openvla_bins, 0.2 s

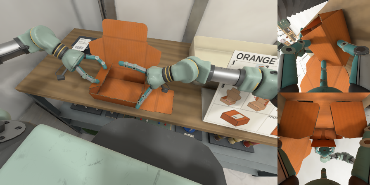R -24 -46 552, -83 14 53, -44 41 -80, 142, tips 0 -109 127, 97 56 128, -95 55 129. L -186 -76 561, 73 52 45, -64 31 70, 81, tips 0 49 147, 41 -24 147, -42 -24 147. Base. Head 19 55. Camera 1363, 0 -57 -82

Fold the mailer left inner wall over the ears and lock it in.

125 127 129 128 128 128 255 128 128 128 130 129 125 128 128 128 129 128 128 128 128 128 141 128 128 128 128 128 128 128 128 128 128 128 128 128 128
